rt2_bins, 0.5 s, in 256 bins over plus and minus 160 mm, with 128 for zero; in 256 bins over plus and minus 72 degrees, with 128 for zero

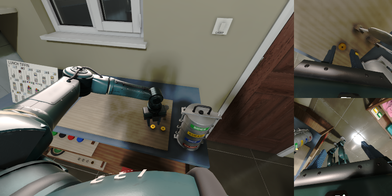R 281 -381 380, 0 1 -100, -48 -88 -1, 110. L 479 151 55, 0 0 -100, 54 -84 0, 44. Base. Head 23 43. Camera 106 32 613, 67 29 -68, 39 -92 0

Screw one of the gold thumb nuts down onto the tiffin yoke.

0 128 128 128 128 128 128 0 127 130 112 128 128 128 152 128 128 128 128 128
